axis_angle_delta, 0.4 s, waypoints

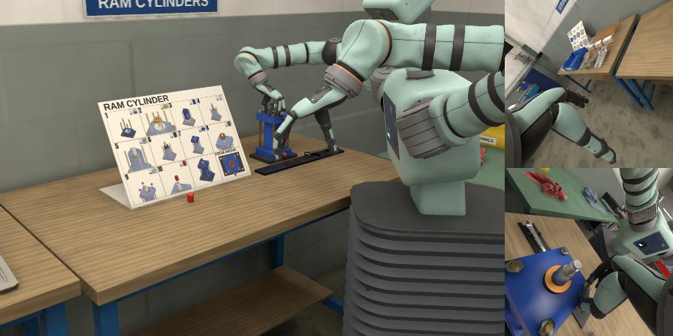R 422 -421 156, 0 0 -100, -88 48 0, 2, tips 16 28 90, 15 50 92, 5 36 58. L 328 436 308, 0 0 -100, -94 -35 0, 81, tips 13 10 103, 18 -89 104, 3 -90 105. Base. Camera 346 1295 576, 8 -94 -33, -100 -9 1

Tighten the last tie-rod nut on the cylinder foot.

right position: 0.0 -0.2 0.0; rotation: 0.00 0.00 -1.00 36.5; gripper: 0.0; thumb: -0.1 0.6 -0.3; index: 0.2 -0.9 -0.4; middle: 0.0 0.0 -0.3
left position: 0.0 -0.1 0.0; rotation: 0.99 0.10 0.12 0.1
base: 0.0 0.0 0.0
